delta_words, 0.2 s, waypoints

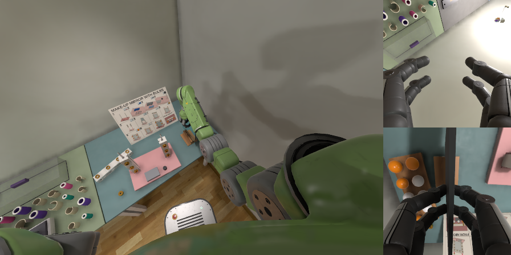R -25 685 513, 1 100 1, -83 2 -56, 0, tips 19 -4 144, 18 8 145, -18 7 145, -18 -5 145. L -837 348 -62, -69 69 23, -72 -63 -29, 56, tips 19 36 147, 18 -36 146, -18 -36 147, -18 35 147. Base. Camera 1663, 0 82 57, 100 0 0

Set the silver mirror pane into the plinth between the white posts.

R left 10 up 40 tipaway 0 open 1t500539464i500448444m500448444r500551442 L right 0 open 1t500500500i500500500m500500500r500500500 B500500500
